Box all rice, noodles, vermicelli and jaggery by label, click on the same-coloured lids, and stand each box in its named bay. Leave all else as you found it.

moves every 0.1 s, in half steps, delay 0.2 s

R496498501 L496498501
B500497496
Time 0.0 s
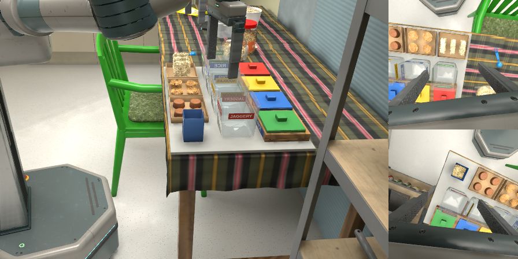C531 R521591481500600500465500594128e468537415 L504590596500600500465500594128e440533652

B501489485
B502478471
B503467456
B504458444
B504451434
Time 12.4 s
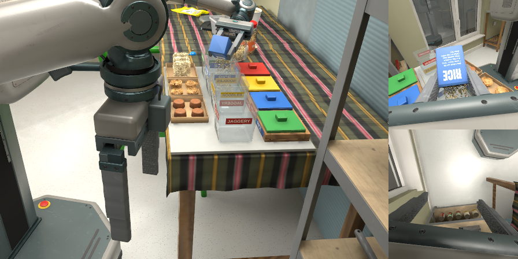C531 R482591350500600500518500598128e403537320 L525606546460532414409500542055e469567616

L498496501492500503500
hold
hold
hold
hold
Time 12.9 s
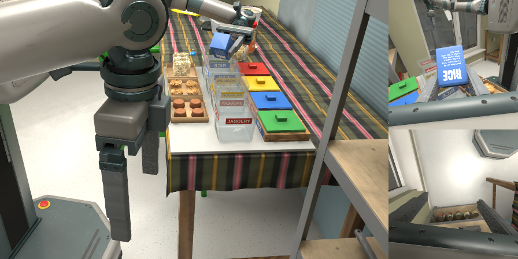C531 R482591350500600500518500598128e403537320 L525605547459518411409500542055e471571613

hold
hold
L497498499
hold
hold
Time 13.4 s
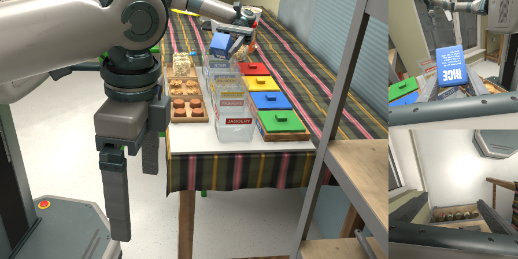C531 R482591350500600500518500598128e403537320 L525605547459518411409500542055e471571613

hold
L495502498513500493500
L494506494524500490500
L493508492536500483500
L492510490543500479500
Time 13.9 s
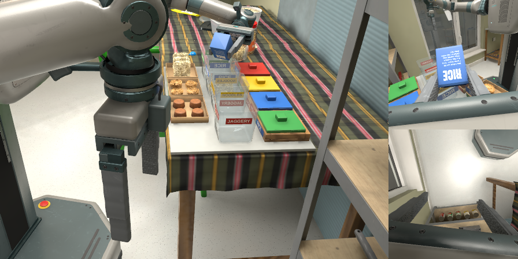C531 R482591350500600500518500598128e403537320 L525605547459519411409500542055e471571613

L493510486545500476500
L491508480543502472500
L489508468539508467500
L485508457536512462500
L485508450532514459500e495460504
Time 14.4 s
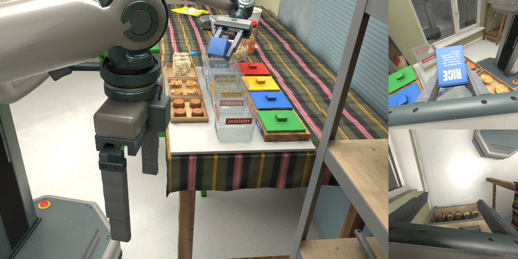C531 R482591350500600500518500598128e403537320 L524608544463546419409501542055e467563618

L483506446530516458500e498462501
L483504446530516458500e501462497
L485506444530516458500e507464491
L485506444530516458500
L485506444530516458500
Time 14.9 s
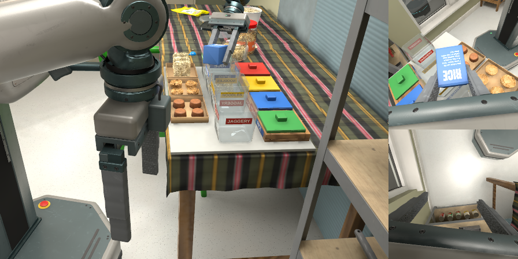C531 R482591350500600500518500598128e403537320 L522609535472571436415514552055e465555619

L485504446530516458500
L486504448530518458500
L487504445529518456500
L487504445527518457500
L487506445528516458500
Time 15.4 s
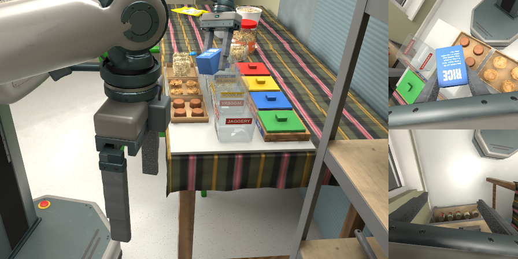C531 R482591350500600500518500598128e403537320 L519611525489588455427524564055e467548617

L487506445528516458500
L487506445530516458500
L489506444530516458500e547456435
L489506444530516458500e552460425
L489506444528516458500e553460416
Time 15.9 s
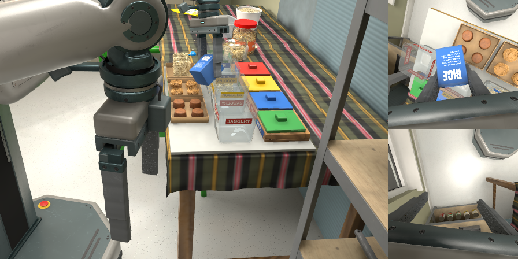C531 R482591350500600500518500598128e403537320 L517613514511596473443528577055e473542609

L489508444528518458500e556470406
L489508444528518458500
L489510444530518458500
L488512443530516458500
L488514443530516458500
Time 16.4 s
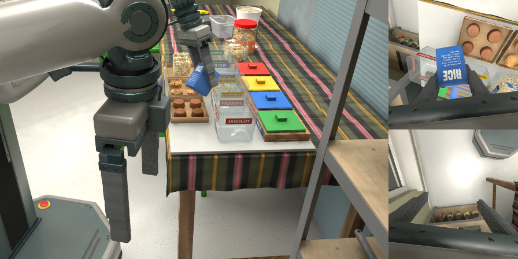C531 R482591350500600500518500598128e403537320 L515615503535593489460526588055e484535593

L488518443530516458500
L488522443530516458500
L487528443530516458500
L486538441530516458500
L486548441528516458500
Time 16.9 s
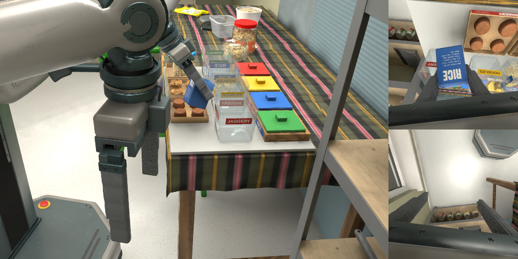C531 R482591350500600500518500598128e403537320 L513618492559580502476516596055e495533567

L486562448523516462500
L489572457519512470500
L491568474512508479500
L493556486
L496534495504502494500
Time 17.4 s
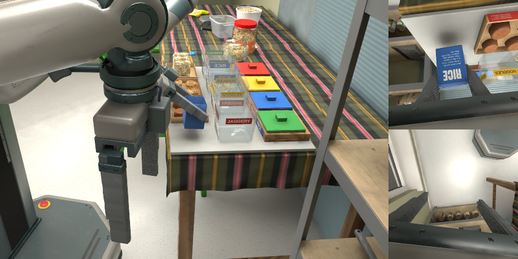C531 R482591350500600500518500598128e403537320 L511628481578561508488503599055e501544536

hold
hold
hold
hold
hold
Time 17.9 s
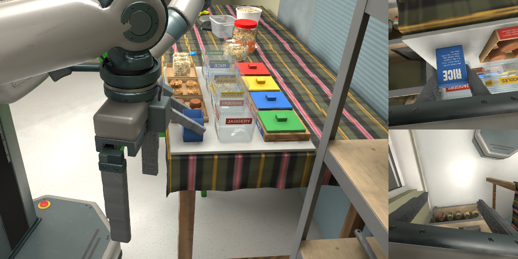C531 R482591350500600500518500598128e403537320 L511636479582557508490500600055e501551528

L499498503
L499498504
hold
L499498504
hold
hold
L499498503498500501512
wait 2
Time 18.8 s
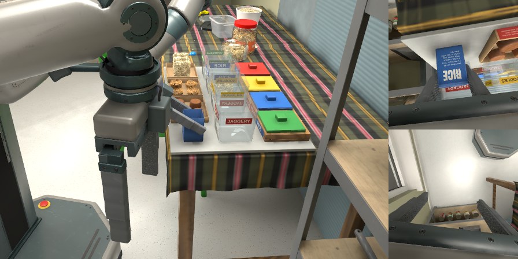C531 R482591350500600500518500598128e403537320 L511636479582557508490499600055e501551528

hold
L499480503
L499446503
L498408505
L496380512498498501500e485392529
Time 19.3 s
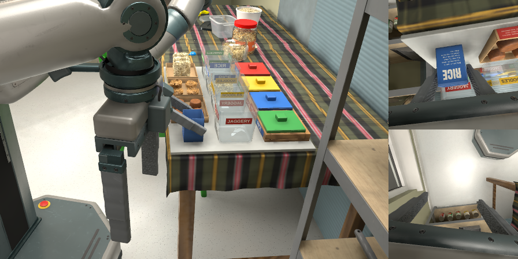C531 R482591350500600500518500598128e403537320 L511636479582557508490500600067e501551529

L495378534495490504500e476368540
L490396569489478510500e474382571
L484428601484468514500e477414605
L481462621479462518500e482458631
L480486632477460519500e481486644
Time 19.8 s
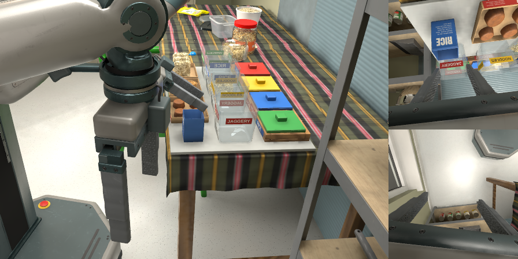C531 R482591350500600500518500598128e403537320 L510616483580559510486502599067e498531535

L481502634475458519500
L479510634477458519500
L480512632477456519500
L480514630478456521500
L482514629478456521500e438520662
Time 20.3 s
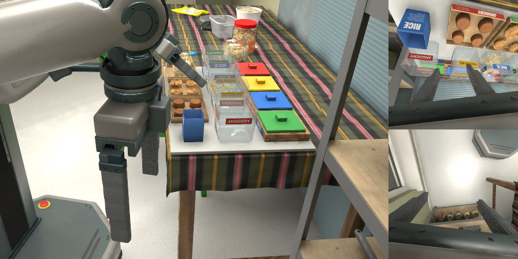C531 R482591350500600500518500598128e403537320 L507612507568571519460513591067e494527563

L480516630478458521500e425528666
L476516631477458519500e412540666
L473516630475458519500
L475514629475458519500
L476514627477458519500
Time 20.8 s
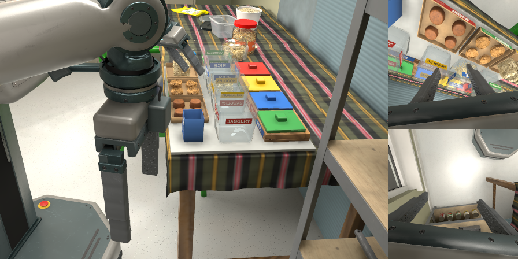C531 R482591350500600500518500598128e403537320 L504615532551582525435519573067e482532595

L476512627477458519500
L476512625477458519500
L476512625477458519500
L476514625477458519500
L478514624477458519500
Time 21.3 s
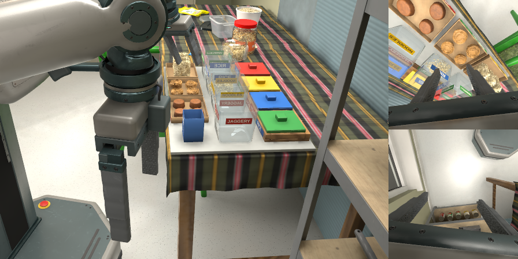C531 R482591350500600500518500598128e403537320 L500618557533592522415519549067e458542623

L478512624477458519500
L480510624477458519500
L479510622478458521500
L477510622478458521500
L478510614479460518500
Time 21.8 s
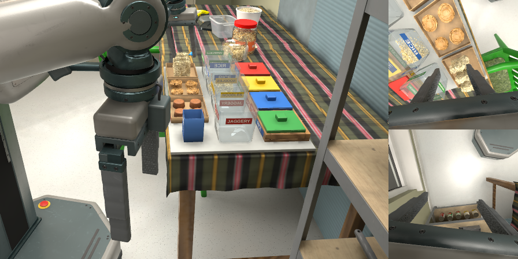C531 R482591350500600500518500598128e403537320 L496620581516598514403513520067e433553639

L480508600480464515500
L485506573487474511500
L490502544492484507500
L495500521
hold
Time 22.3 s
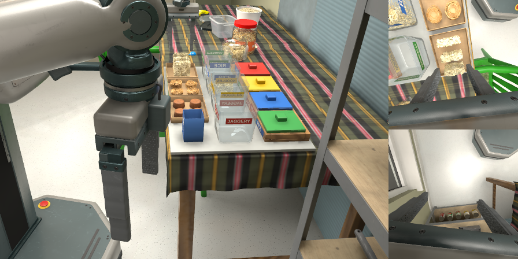C531 R482591350500600500518500598128e403537320 L492622602502600501400502494067e418560643

hold
hold
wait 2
L499498498
L499498496
hold
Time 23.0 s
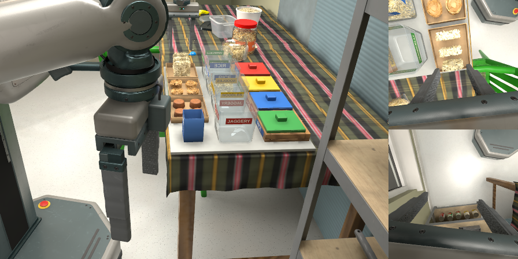C531 R482591350500600500518500598128e403537320 L492623604500600500400500491067e417561644

hold
hold
hold
L499516498
L499532498
L499548498
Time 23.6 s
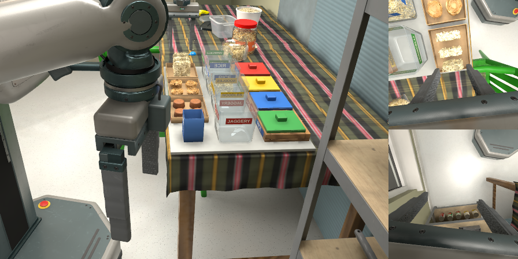C531 R482591350500600500518500598128e403537320 L492623604500600500400500491067e417561644

L500548500
L498536501
hold
hold
hold
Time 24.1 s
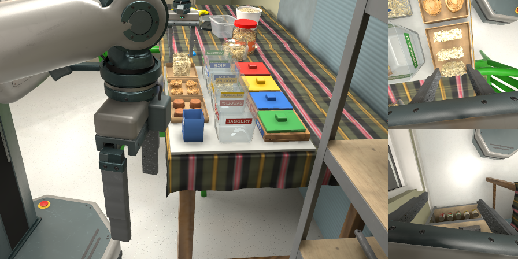C531 R482591350500600500518500598128e403537320 L492631604500600500400500491067e417561644

hold
L500498500500500500497
hold
L500498500500500500497
L497498499
L497492499
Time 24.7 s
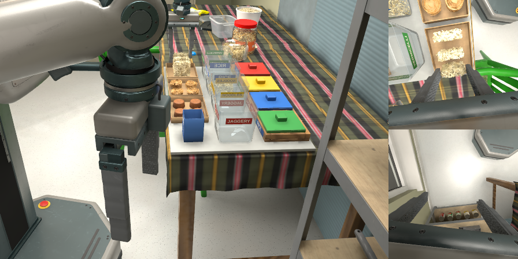C531 R482591350500600500518500598128e403537320 L492631604500600500400500491064e417561644

L497460499500500500497
L501422496
L507384485
L515366469
L531370443e571452479
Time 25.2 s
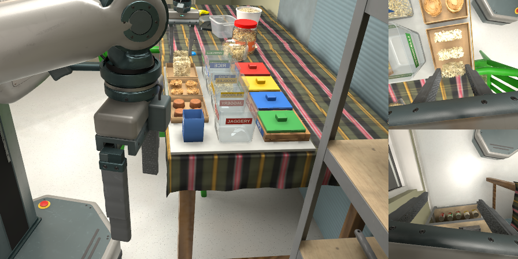C531 R482591350500600500518500598128e403537320 L492627604500600500400500491061e417561644

L544386415e593434470
L557414391e610418457
L565438376e621418445
L570462367e624424436
L573478362e623430427
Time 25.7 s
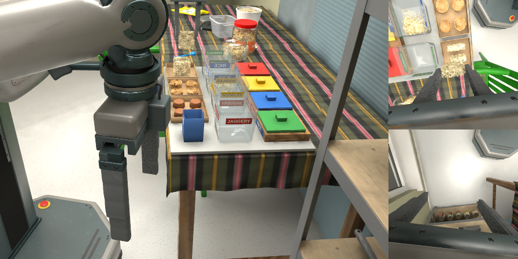C531 R482591350500600500518500598128e403537320 L499605592500600500400500491061e430552640

L574494360e622438419
L574502360499500498500e623446408
L576506359e620454401
L576506359e616460394
L575506357
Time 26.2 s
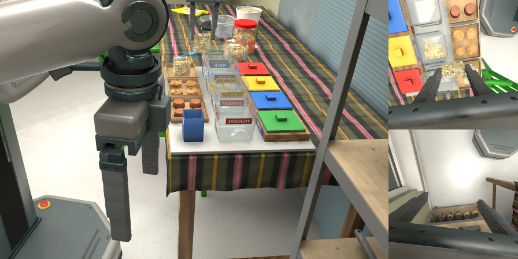C531 R482591350500600500518500598128e403537320 L513600566499600501400499491061e453538626

L574506360
L567506375
L556506394
L537504430
hold
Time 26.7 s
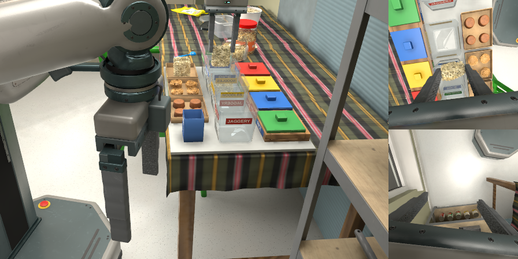C531 R482591350500600500518500598128e403537320 L528602539499600501400499491061e474532605

hold
hold
L498498501
hold
L498504501
